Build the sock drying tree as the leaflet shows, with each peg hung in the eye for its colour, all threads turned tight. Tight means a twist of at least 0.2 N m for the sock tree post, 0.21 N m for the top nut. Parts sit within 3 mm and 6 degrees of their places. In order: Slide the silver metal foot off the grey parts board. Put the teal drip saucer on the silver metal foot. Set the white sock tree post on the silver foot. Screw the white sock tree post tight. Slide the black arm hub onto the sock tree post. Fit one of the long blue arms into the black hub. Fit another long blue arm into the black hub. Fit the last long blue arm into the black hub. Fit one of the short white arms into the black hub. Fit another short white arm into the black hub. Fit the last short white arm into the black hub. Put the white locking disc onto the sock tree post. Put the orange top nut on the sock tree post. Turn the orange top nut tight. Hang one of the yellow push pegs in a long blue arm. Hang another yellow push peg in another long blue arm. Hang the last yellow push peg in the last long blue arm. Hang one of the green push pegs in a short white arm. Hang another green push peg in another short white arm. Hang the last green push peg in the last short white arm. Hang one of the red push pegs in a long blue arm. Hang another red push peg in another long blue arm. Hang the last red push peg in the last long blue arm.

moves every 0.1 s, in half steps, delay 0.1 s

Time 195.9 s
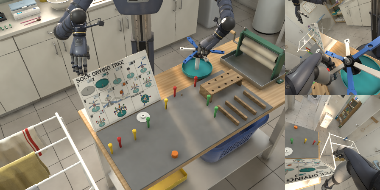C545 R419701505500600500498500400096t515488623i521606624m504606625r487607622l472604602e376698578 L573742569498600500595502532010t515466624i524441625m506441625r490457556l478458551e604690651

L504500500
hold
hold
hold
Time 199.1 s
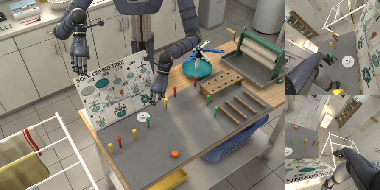C545 R419701505500600500498500400096t515488623i521606624m504606625r487607622l472604602e376698578 L495756495500600501537499593061t515491624i524416625m507415625r490460566l479461559e553720580

L414568469498478500500e414498477
L445572481498486500500
L475566492498494500500
L492544499
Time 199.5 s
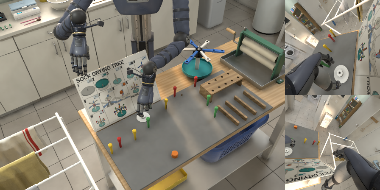C545 R419701505500600500498500400096t515488623i521606624m504606625r487607622l472604602e376698578 L483770490500600500527500596061t515491624i524416625m507415625r490460566l479461559e539720577

hold
hold
L500500500
L500502500t500496500i500504500m500503500
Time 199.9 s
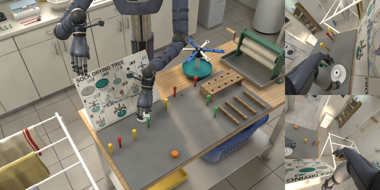C545 R419701505500600500498500400096t515488623i521606624m504606625r487607622l472604602e376698578 L482772490500600500527500596061t515491624i524416625m507415625r490460566l479461559e539720577

L502512500t500488500i500512500m500512500
L504524500t500488500i500512500m500512500
L502528500t500489500i500512500m500512500
L500526500t500490500i500512500m500512500
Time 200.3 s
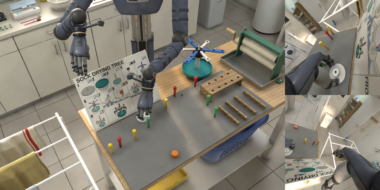C545 R419701505500600500498500400096t515488623i521606624m504606625r487607622l472604602e376698578 L483776490500600500527500596037t515479624i524428625m507428625r490460566l479461559e538720578

Lt500491500i500505500m500505500
L500506502t500492500i500505500m500506500
Lt500496500i500503500
L502504500t500499500i500501500m500502500
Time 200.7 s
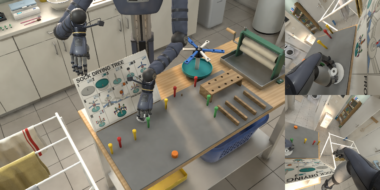C545 R419701505500600500498500400096t515488623i521606624m504606625r487607622l472604602e376698578 L482777490500600500527500596023t515472625i524435626m507435626r490460566l479461559e537720578

L502500500t501492498i499504499m500504498r500500499l500500499
L495478508500508498500t501485495i499507497m499507496r500500497l500500497
L487448517500520498500t501484495m499507497
L474416528500538500500t501489497i499505498m500505498r500500497
L463394539500550500500t501489497i499506499r500500497l501499498
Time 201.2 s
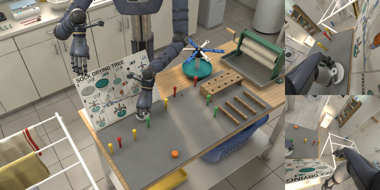C545 R419701505500600500498500400096t515488623i521606624m504606625r487607622l472604602e376698578 L481770493501600500537500593020t515470624i524436625m506436625r490460563l479460557e541720577

L458384543502556500500t501487496i499507498m500506498l501499498
L458384543502558500500t501485495i499508498m500507497r500500497l501499498
L456384542502560500500t501484495m499508497r500500497l500500498e518460451
L458384543502558500500t501483495i498509498m500509497l500500498
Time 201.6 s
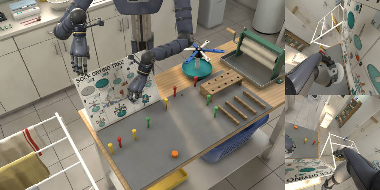C545 R419701505500600500498500400096t515488623i521606624m504606625r487607622l472604602e376698578 L472746502501600499571500571020t515470624i524436625m506436625r490460560l479459554e547714570

L461394539502554500500r500499497l500500498
L467410535502546500500
L476448524502532502500
L487486511502516502500r499499499l500499499
